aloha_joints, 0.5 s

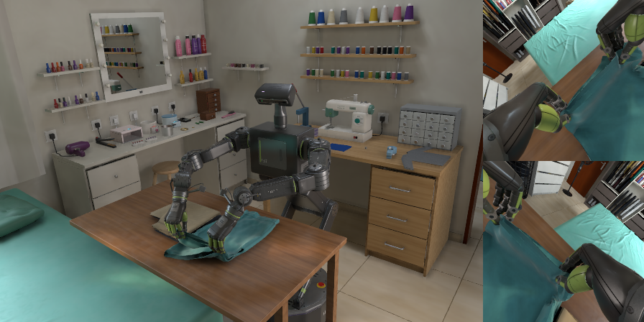R joints 78 19 -74 63 64 -61 30, 659 -59 853, -6 11 -99, 96 28 -3, 0, tips 16 37 125, 22 50 126, 5 50 126, -12 47 122, -27 49 110. L joints 91 30 -97 70 81 -50 32, 648 123 857, -6 -11 -99, -96 27 3, 0, tips 16 -38 124, 22 -54 127, 5 -53 126, -13 -47 122, -28 -49 110. Torso joints 324. Base. Camera 1533 998 1644, -72 -60 -34, -62 78 -5
[1.583, 0.520, -1.689, 1.226, 1.416, -0.867, 0.561, 0.00, 0.016, -0.038, 0.124, 0.022, -0.054, 0.127, 0.005, -0.053, 0.126, -0.013, -0.047, 0.122, -0.028, -0.049, 0.110, 1.368, 0.331, -1.287, 1.101, 1.113, -1.070, 0.524, 0.00, 0.016, 0.037, 0.125, 0.022, 0.050, 0.126, 0.005, 0.050, 0.126, -0.012, 0.047, 0.122, -0.027, 0.049, 0.110, 0.324, 0.000, 0.000, 0.000]

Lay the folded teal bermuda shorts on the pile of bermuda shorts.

[1.678, 0.634, -1.721, 1.495, 1.338, -0.902, 0.750, 0.00, 0.019, -0.065, 0.111, 0.019, -0.034, 0.118, 0.005, -0.043, 0.121, -0.013, -0.048, 0.122, -0.028, -0.049, 0.109, 1.390, 0.451, -1.276, 1.386, 1.069, -1.159, 0.690, 0.00, 0.018, 0.066, 0.112, 0.019, 0.032, 0.117, 0.005, 0.041, 0.121, -0.012, 0.047, 0.122, -0.027, 0.049, 0.110, 0.323, 0.000, 0.000, 0.000]
